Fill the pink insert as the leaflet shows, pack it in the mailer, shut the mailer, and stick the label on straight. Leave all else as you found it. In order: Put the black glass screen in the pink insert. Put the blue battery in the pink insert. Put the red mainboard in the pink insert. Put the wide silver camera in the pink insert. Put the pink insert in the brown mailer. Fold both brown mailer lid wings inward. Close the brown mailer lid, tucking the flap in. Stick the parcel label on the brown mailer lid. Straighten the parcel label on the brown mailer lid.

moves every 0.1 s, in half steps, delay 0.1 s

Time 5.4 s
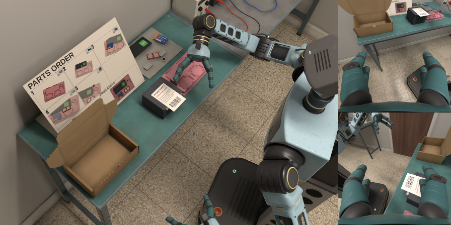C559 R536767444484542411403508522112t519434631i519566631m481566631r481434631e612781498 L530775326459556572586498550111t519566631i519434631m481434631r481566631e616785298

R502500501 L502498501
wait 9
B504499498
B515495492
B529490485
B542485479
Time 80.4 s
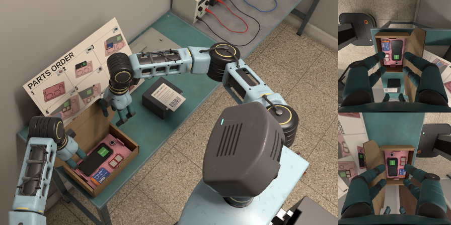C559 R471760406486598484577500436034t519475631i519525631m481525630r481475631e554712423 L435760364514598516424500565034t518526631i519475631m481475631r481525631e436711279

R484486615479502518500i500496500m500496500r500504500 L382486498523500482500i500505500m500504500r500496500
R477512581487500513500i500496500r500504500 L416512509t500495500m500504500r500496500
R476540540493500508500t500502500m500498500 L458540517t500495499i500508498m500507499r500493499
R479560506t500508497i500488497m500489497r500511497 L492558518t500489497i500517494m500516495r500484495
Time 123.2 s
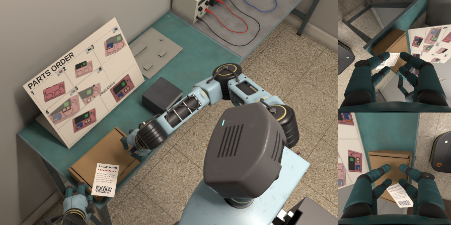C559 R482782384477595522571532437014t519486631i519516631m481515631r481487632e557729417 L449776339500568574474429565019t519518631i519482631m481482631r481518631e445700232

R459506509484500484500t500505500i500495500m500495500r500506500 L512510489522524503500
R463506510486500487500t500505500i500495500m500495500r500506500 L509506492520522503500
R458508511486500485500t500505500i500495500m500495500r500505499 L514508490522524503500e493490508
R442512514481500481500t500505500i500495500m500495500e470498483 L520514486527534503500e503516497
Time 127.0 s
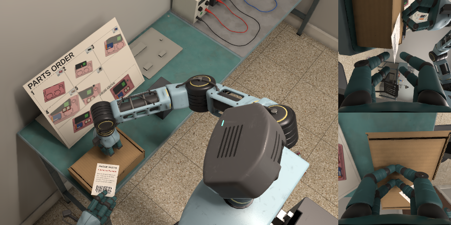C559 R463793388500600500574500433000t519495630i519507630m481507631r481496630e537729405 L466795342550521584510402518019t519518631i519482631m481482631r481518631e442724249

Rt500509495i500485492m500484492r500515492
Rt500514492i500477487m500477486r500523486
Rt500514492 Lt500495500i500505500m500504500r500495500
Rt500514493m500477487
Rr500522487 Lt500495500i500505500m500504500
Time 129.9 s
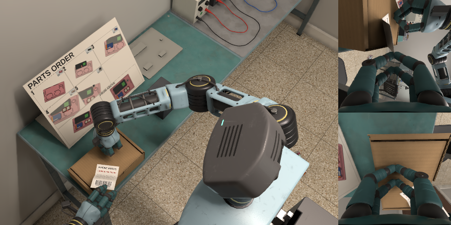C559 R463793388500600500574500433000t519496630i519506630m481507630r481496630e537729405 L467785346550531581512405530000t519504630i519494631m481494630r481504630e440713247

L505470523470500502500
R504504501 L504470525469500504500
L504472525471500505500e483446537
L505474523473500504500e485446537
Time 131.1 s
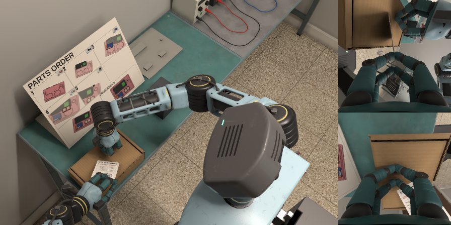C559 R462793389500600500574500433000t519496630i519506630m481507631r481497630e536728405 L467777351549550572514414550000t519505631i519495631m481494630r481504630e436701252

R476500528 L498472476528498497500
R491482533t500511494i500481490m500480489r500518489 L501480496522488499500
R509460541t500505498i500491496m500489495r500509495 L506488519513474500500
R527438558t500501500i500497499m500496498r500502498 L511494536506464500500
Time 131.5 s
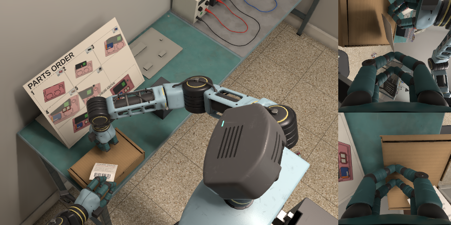C559 R459791394500600500574500433000t519496630i519507630m481507631r481496630e535727404 L467774349545539580511408539000t519505631i519495631m481494630r481504630e440706244

R535428569t500500499i500498499 L515498541504458501500
R535432571t500501499m500497498r500503498 L517500542502458501500
R531444564t500501499 L517502542502456501500
R519462544 L514502541502456501500
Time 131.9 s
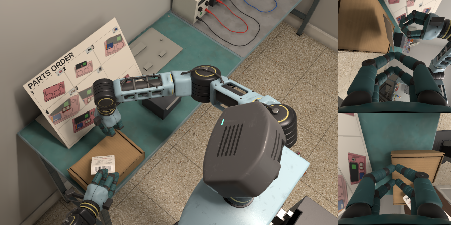C559 R464781404499600500574501433000t519494630i519508631m481508631r481495630e541723412 L469773357527538589503408539000t519505631i519495631m481494630r481504630e443717241

L511502542502456501500
R506492508 L507500541502454501500t499481489i501530479
L507500542502452501500i501530479e587624506
L508500545502452501500i501530479e593622519
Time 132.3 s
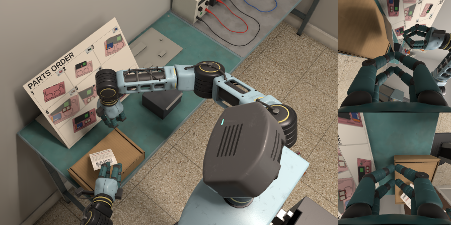C559 R465778407500600500574500433000t519494630i519508631m481508630r481495630e542721413 L470774364506538592494408538000t519505631i519495631m481494630r481504630e454735239

L508500545502452501500i501530479
L510500546502452501500i501530479
L512500546502452501500i501530479
L512500546502454501500i501530479
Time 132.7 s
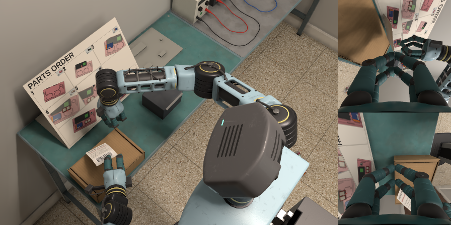C559 R465778407500600500574500433000t519494630i519508631m481508630r481495630e542722413 L471774371483537591486407535000t519505631i519495631m481494630r481504630e469752245

L511500542502458501500i501530479
L509498529502470501500i501530479
Li501530479
Rr500503498 L504498506i501530479
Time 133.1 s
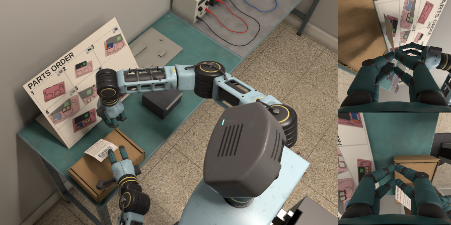C559 R465778407500600500574500433000t519494630i519508631m481508630r481495630e542722413 L472774376467536587480407531000t519505631i519494631m481494630r481504630e480761253

Li501530479
Li501530479
Rr500503499 Li501530479
Li501530479
Li501530479
L501498498i501530479
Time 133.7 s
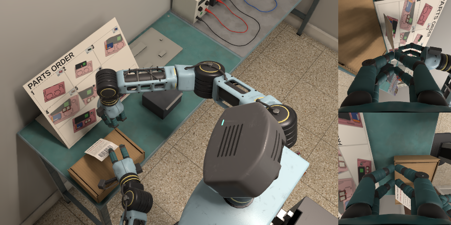C559 R465778407500600500574500433000t519494630i519508631m481508630r481495630e542722413 L472774377466536587480407530000t519505631i519495631m481494630r481504630e481761253

L501498496i501530479
Li501530479
Li501530479
Rt500502500 L503498499i501530479
Ri500496499 Li501530479
Rt500502499i500496498 Li501530479
R496502486 L506510496i501530479
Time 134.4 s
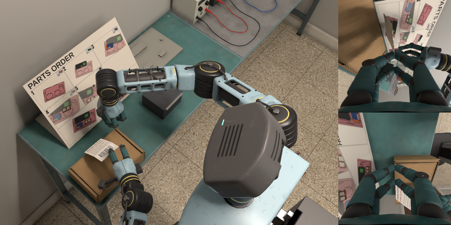C559 R465778407500600500574500433000t519494631i519508631m481508630r481495630e542722413 L472774376466536587480407530000t519505631i519495631m481494630r481504630e481761253

R490508463t500502499 L513528487i501530479
R482512441 L518544483498500499500i501530479
R477516426 L521552482496500494500i501530479
R471518424i500497499 L518552483489500488500i501530479
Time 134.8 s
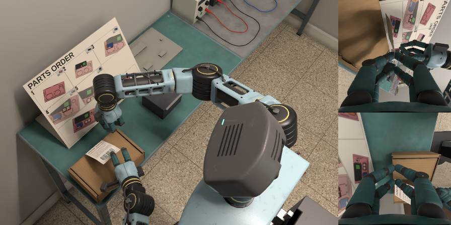C559 R463780400500600500574500433000t519494630i519507630m481508630r481495630e539723410 L474779375466537587479407531000t519505631i519494631m481494630r481504630e484761251

R468522426 L515548486483500482500i501530479
R466522431 L513542487476500477500i501530479
R467520436 L512536489472500476500i501530479
R474516451 L511528493476502477500i501530479
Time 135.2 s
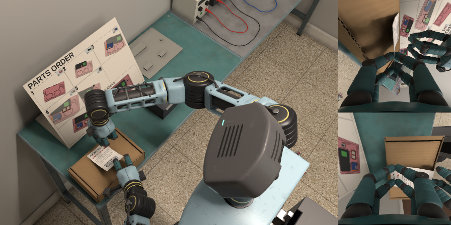C559 R457783389500600500574500433000t519494630i519508631m481508630r481495630e533725403 L476787373471549582469414540000t519505631i519495631m481494630r481504630e482761252

R486508468 L508518494484502486500i501530479
Li501530479
Li501530479
R503500499 L503498499498500499500i501530479
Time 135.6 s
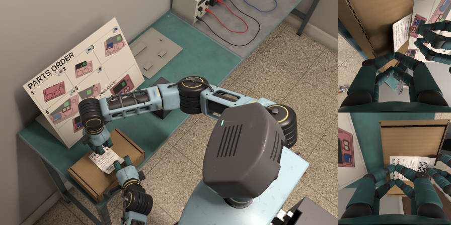C559 R455785385500600500574500433000t519494630i519508631m481508630r481495630e530725401 L477789372475556579464419547000t519505631i519495631m481494630r481504630e480760253

L502498501i501530479
Li501530479
Li501530479
Li501530479
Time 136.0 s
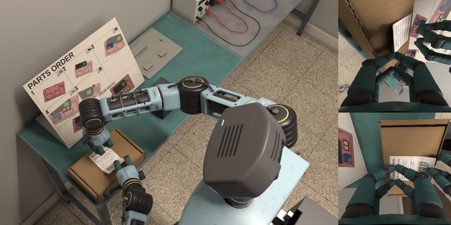C559 R455785385500600500574500433000t519494630i519508631m481508630r481495630e530725401 L477789372475557578464419547000t519505631i519495631m481494630r481504630e480760253

L502500501500496500500i501530479e514504503
R503500499 L504500501500494500500i501530479
R502512494 Li501530479
R503526491 L504498501i501530479
R502536488 Li501530479
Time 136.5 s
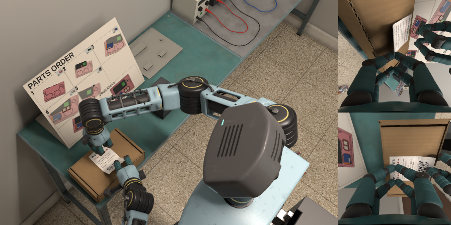C559 R455786385500600500574500433000t519494630i519508631m481508630r481495630e530725400 L477789372473557578463419546000t519505631i519495631m481494630r481504630e482761254

R502538488 Li501530479
R503534491 Li501530479
R504528495 Li501530479
R503518497 Li501530479
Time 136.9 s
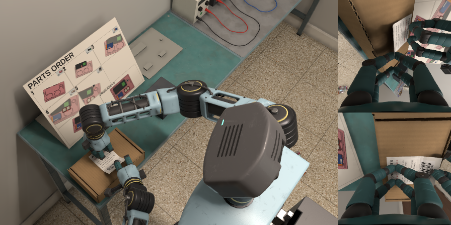C559 R455792383500600500574500433000t519494630i519508631m481508630r481495630e530728398 L477789372473557577463419546000t519505631i519494631m481494630r481504630e482761254

Li501530479
Rt500505498i500492497m500492497r500507497 Li501531479
Rt500511495i500484492m500483492r500516492 Li501531479
Rt500515492i500477487m500477487r500522487 Li501531478
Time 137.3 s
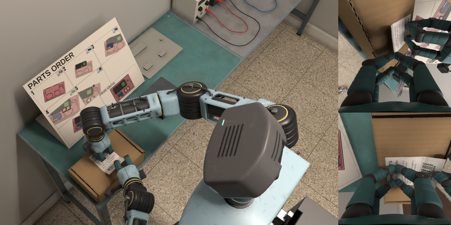C559 R455793383500600500574500433000t519495630i519507630m481508630r481495630e530728398 L477789372473557577462420546000t519505631i519494631m481494630r481504630e482761254

Rm500477487r500522487 Li501531478
Rr500522487 L502498501499500497500t500490495i501517491m500515492r500485492
Rt500514493 L499496502494500494500t500501500i500500501m500501500r500501500
R502504501 L498496506491500490500t500502500i500498500m500498500r500502500
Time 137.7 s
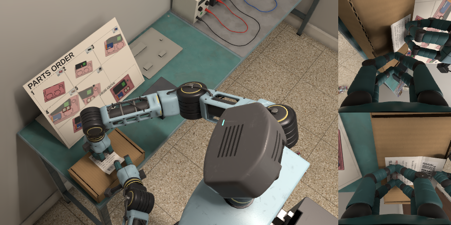C559 R455793383500600500574500433000t519496630i519507630m481507630r481496630e530728398 L477789372473557577462420546000t519505631i519494631m481494630r481504630e482761254

R502506501m500477487 L496496507487500487500t500504500i500496500m500496500r500504500
Ri500477487r500523487 L496496507486500485500t500511500i500489500m500490500r500509500
L496496507486500485500t500512500i500486500r500510500
L496496507486500485500t500509500i500486500r500509500
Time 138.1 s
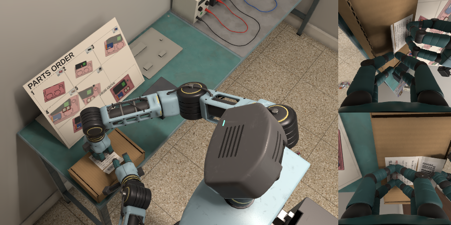C559 R455793383500600500574500433000t519496630i519507630m481507630r481496630e530728398 L477789373477564573456426551006t519512631i519490631m481488631r481510631e479761258

R502508501 L495496509486500485500t500503500i500489499
Rm500476487 L496496507486500485500i500493499
L496496507486500485500i500496500m500499500
L501496503487502487500
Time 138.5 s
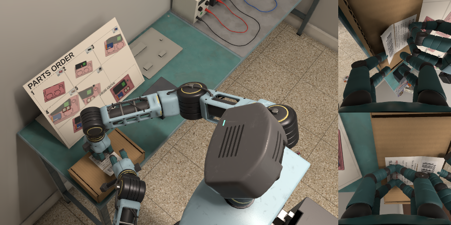C559 R455793383500600500574500433000t519497630i519507630m481507630r481497630e530728398 L476788374483571568450434556024t519518631i519477630m481483631r481517631e476760262

L508496496i500500501
L517496489i500502500
L522496484i500503500
L522496484i500502500
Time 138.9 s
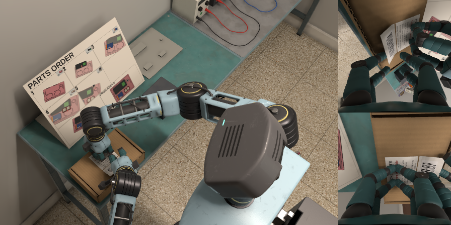C559 R455793383500600500574500433000t519497630i519507630m481507630r481497630e530728398 L476788374486574565448438559022t519518631i519479631m481482631r481517631e475760262

L517496487i500501500
Li500501500
hold
L503498499500498500500i500501500
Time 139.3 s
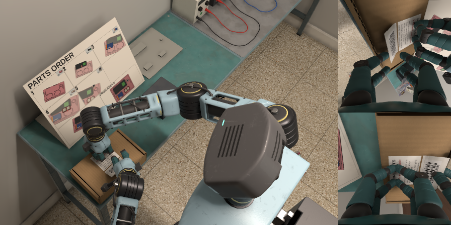C559 R455793383500600500574500433000t519496630i519507630m481507630r481497630e530728398 L479788372487574565448439560020t519518631i519481631m481482631r481517631e476760261

L500500500
hold
hold
L508498494501500503500
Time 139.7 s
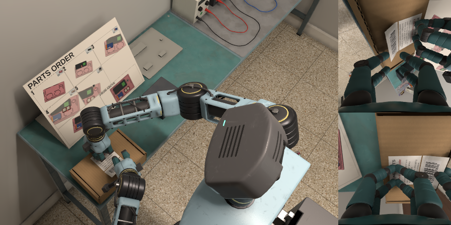C559 R455793383499600500574500433000t519496630i519507630m481507630r481497630e530728398 L479788372486574565448439559020t519518631i519482631m481482631r481517631e476760261

L515498488
L523498482503502503500e515504480
L523498482503502503500
L517498487503502503500
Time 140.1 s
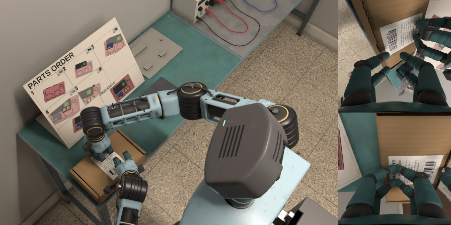C559 R455793383500600500574500433000t519496630i519507630m481507630r481497630e530728398 L481787370486574566449437559019t519518631i519482631m481482631r481517631e478761259

hold
hold
hold
hold
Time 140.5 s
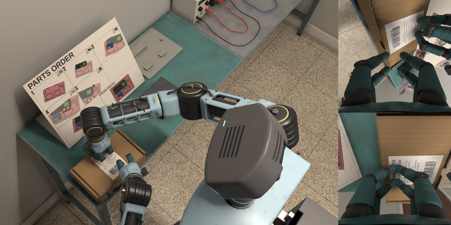C559 R455793383499600500574500433000t519496630i519507630m481507630r481497630e530728398 L482787369485573567450436558019t519518631i519482631m481482631r481517631e478761258

hold
hold
L500502500
hold
hold
L500502500
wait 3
R504500501 L509502492501500503500t500495500i500505500m500504500r500496500
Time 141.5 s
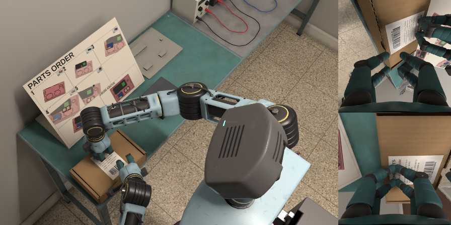C559 R455793383499600500574500433000t519496630i519507630m481507630r481497630e530728398 L482788369485573567450436558019t519518631i519482631m481482631r481517631e478761257

R509490499 L518506483502500505500
R521484488 L528510474504500506500t500495500i500505500m500504500
R536482474e519500524 L534512469504498508500t500495500i500505500m500504500r500496500
R547490461 L530516468505494510500t500495500i500505500m500504500r500496500
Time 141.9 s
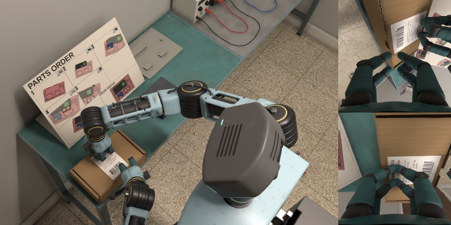C559 R457791382500600500574500433000t519496630i519507630m481507631r481496630e532728400 L485789366483571568451434557008t519512631i519487631m481486631r481513631e480761254

R548502457 L522520472504490514500t500495500i500505500m500504500
R537514466 L512522477503484516500t500495500i500505500m500504500r500496500
R522520480 L503524484500482517500t500495500i500505500m500504500r500496500
R511518493 L498524487500480517500i500505500m500504500
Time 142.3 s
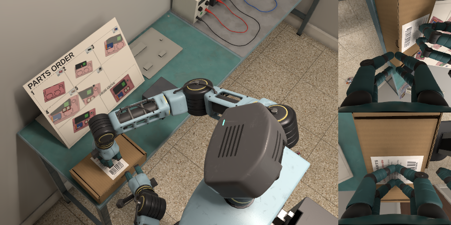C559 R463792376499600501574501433000t519496630i519507630m481507631r481496630e535730402 L488792362475569568453430553000t519507631i519492631m481490631r481510631e484761250

Rt500508496i500486493m500485492r500515492 L495524490499480516500i500504500m500504501r500496501
R503506499t500501499i500496498m500495498r500504498 L495522490499478516500m500504500r500496500
Ri500497499m500497499r500503499 L494522492499478516500t500495498i500507497m500504498r500496498
R503498499501502498500t500501499m500497498r500503498 L492522491500478517500m500504498r500496498
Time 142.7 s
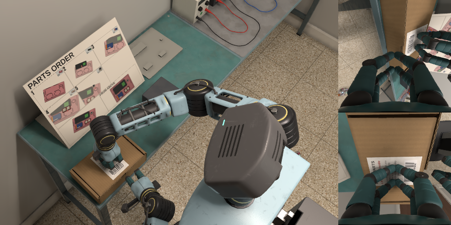C559 R464793376499600500574501433000t519495630i519507631m481507631r481496630e536730402 L486796360460566564454425548000t519506632i519493632m481493632r481507631e491763250

R506488496t500504499i500493497m500492497r500507497 L492524493500480517500i500507497
R515482486t500510495i500484491m500483491r500516491 L490524492500480517500i500508497m500505498r500496498
R527480476500500500500t500515492i500477487m500476486r500523486 L492522493499480515500
R539490467 L491520497499482515500
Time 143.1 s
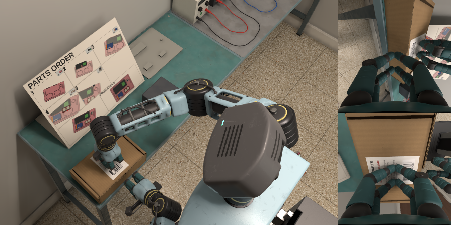C559 R466791374500600500573500432000t519496630i519507630m481507630r481496630e536730403 L484800359447561559456421543000t519506632i519493632m481494631r481507631e496764252

R540504463 L489516502502486513500i500507497
R531516472t500514493 L485512507t500496498
R518520483t500511494i500482490m500481489r500519489 L484506509502494505500i500506497
R509516492t500504498i500492496m500491495r500509495 Lm500504498
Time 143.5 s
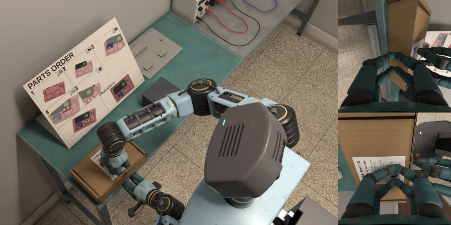C559 R471792370500600500573500432000t519496630i519506630m481507630r481496630e539732404 L482802360440558555458418539000t519506632i519494632m481494631r481507631e498764255

R503510497t500501500i500498499m500497499r500503499 L494500504t500497498
Rt500500499i500498499r500502499
R503504499t500500499i500498499m500497499
Rt500506497i500489495m500488494r500511494 Li500505497
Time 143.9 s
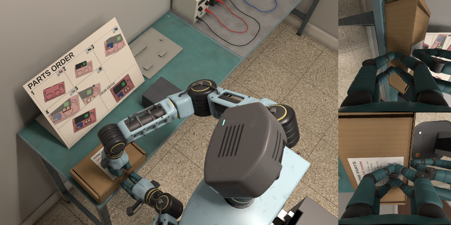C559 R471793369500600500573500432000t519495629i519507630m481507630r481496630e539733404 L481802360439557555457418539000t519506631i519494631m481494631r481507631e498765255

Rt500513494i500480489m500480489r500519489
Rt500515493i500478488m500477487r500522487
Rr500522487
Rm500477487
Lt500498498
Rt500511495i500482490m500481490r500518490
Rt500504498i500492496m500491496r500508496 Lt500498499i500504498
Rt500499500i500498499m500497499r500502499 L503498499i500504498r500497498
Rt500506497i500490495m500489495r500511495 Lm500503498
Rt500512494i500481489m500480489r500519489
Rt500515493i500478488m500477487r500522487
Rt500514493i500478488r500522487
Rm500477487
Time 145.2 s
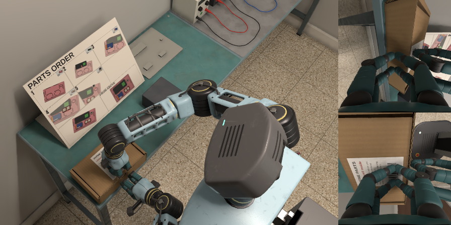C559 R471793369500600500574500432000t519496629i519507630m481507630r481497630e539733404 L481802360440557555457418539000t519506631i519494631m481494630r481507630e498765255

hold
Rr500522487
R500506500t500514493i500477487m500476487
hold
Rt500508496i500486493m500485493r500514493 Lt500498499
R502496501t500507497i500488494m500487494r500512494
R501474503t500512494i500480489m500479489r500520489
R507454515503500503500t500514493i500477488m500476487r500523487 Li500503498
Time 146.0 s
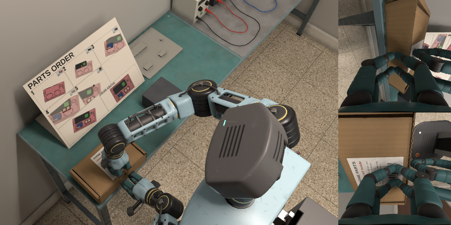C559 R471793369500600500574500432000t519496630i519507630m481507630r481496630e539733404 L481802360440557555457418539000t519507631i519494631m481494630r481507630e498765255

R520436534508500507500
R535434558513500513500 L497500501
R547438578518500517500i500477487 L490500511
R556444591519500519500 L478500520
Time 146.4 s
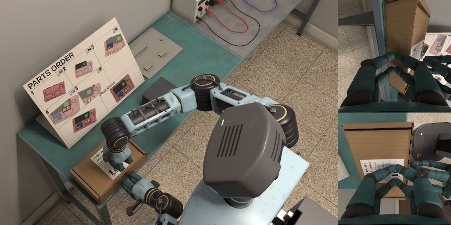C559 R474784375495600504573506432000t519496630i519507631m481507631r481497630e545729411 L481802360440557555457418539000t519506630i519493630m481494630r481507630e498765256

R558446596520500522500 L474498527
R557446598520500522500t500511494i500481489m500480489r500519489 L471498530t500495498i500508497m500507497r500493497
R557446598521500520500t500505498i500491496m500490495r500509495 L469498528t500489495i500517492m500516492r500485493
R554450588519500517500t500500499i500498498m500496498r500503498 L476500521t500484492i500524487m500522488r500478488
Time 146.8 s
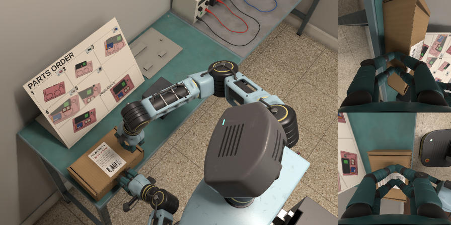C559 R482776391483597515572522434000t519496630i519507631m481507631r481496630e560724421 L476802365439557555457418539000t519506630i519494630m481494630r481506630e496765260

R546458575516500514500m500497498r500502498 L483498513
R532470553511500510500
R519482530506500506500t500501500 Li500524486m500521487
Rt500501500i500497499 Lt500485492
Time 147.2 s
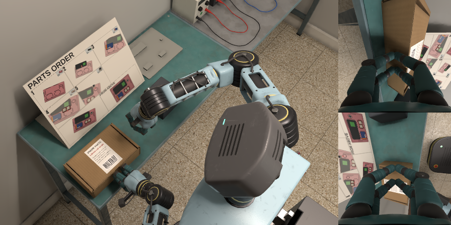C559 R489769403475594522569533436000t519495630i519508630m481508631r481495630e571720424 L474802367439558555457418539000t519504630i519494630m481495630r481505630e495765261

hold
hold
Lt500484492i500525486
Rm500497499r500503499 L504496495t500485493i500524487m500521488
R501498498t500495501i500504500m500504500r500495500 L513484481t500494497i500513493m500511494r500490494
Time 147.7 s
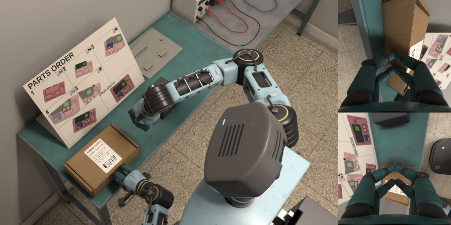C559 R490769404475594523569534437000t519494630i519508630m481508631r481495630e572720425 L474802367439557555457418539000t519504630i519494631m481495630r481505630e495765261

R501494498t500482501i500516501m500516501r500482501 L521468465t500512500i500492499m500491500r500509500
R501492498t500475501i500523501m500524501r500474501 L511456438t500522500i500477500m500476501r500524501e501490441
R501490496t500479500i500521501m500521500r500477501 L491448416t500523501i500475501m500476502r500524502e489482420
R501492496i500513500 L469446400t500517501m500481501
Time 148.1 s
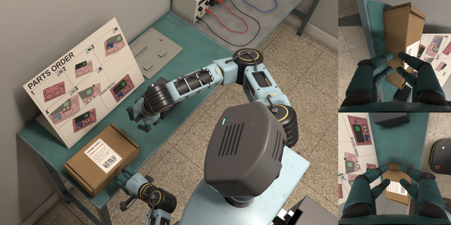C559 R490768404475594523569534437038t519472632i519526632m481527632r481474632e572720425 L475796360440558555457418539027t519523631i519479631m481479631r481521631e495764254

R499492496 L454446393r500509500
R499492497t500499500i500502500m500502500r500498500 L448448391
R501492498 L448450393
R501492498t500501500m500499500r500501500 L454456406
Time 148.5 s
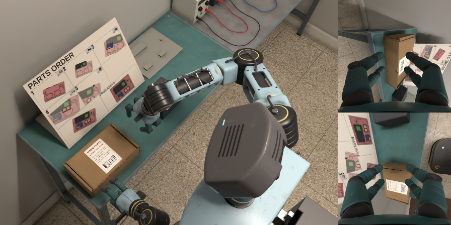C559 R489767403475594523569534437047t519468631i519532631m481532631r481468631e572719425 L468788343440558555457418539044t519531631i519470631m481470631r481530631e488756237

R503492499i500499500 L463462424
L476474452
Rt500501500m500499500
hold
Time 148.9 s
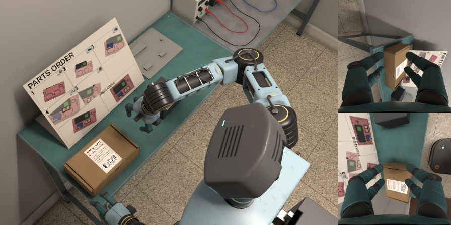C559 R489766403475594523569534437046t519469631i519531631m481531631r481469631e572719425 L463783333440558555457418539045t519531631i519470631m481470631r481530631e482748228

L501500498499500502500
L501500498
R501498498
hold
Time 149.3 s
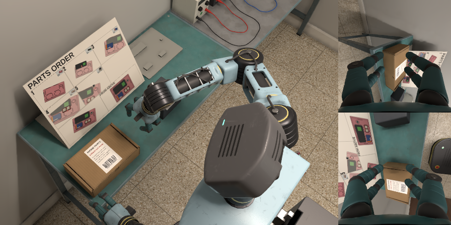C559 R490766404475594523569534437045t519469631i519531631m481531631r481469631e572719425 L463783333440557555458418539045t519531631i519470631m481470631r481530631e482748227

hold
hold
hold
hold
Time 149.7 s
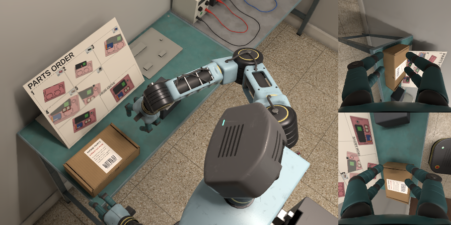C559 R489766403475594523569534437045t519469631i519531631m481531631r481469631e571719425 L463783333440557555458418539045t519531631i519470631m481470631r481530631e482748227

hold
hold
